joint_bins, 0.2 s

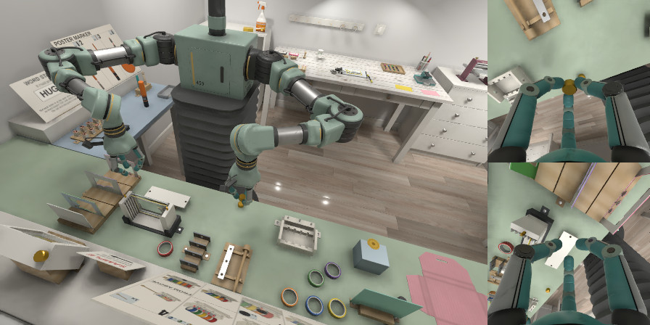R joints 92 36 -97 109 -123 99 41, 476 -152 157, 2 1 -100, -100 -1 -2, 26, tips 0 -21 146, 18 10 146, -18 11 147. L joints 84 52 -90 114 -129 106 -55, 449 254 144, 1 0 -100, 11 -99 0, 20, tips 0 19 146, 14 -9 146, -15 -10 145. Torso joints 417. Base. Camera 911 360 742, -71 -17 -68, -29 95 6

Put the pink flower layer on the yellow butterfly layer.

130 154 125 150 126 128 123 47 128 128 128 128 128 128 128 128 128 128 128 128 128 128 128 128 9 128 128 128 128 128 128 128 128 128 128 128 128 128
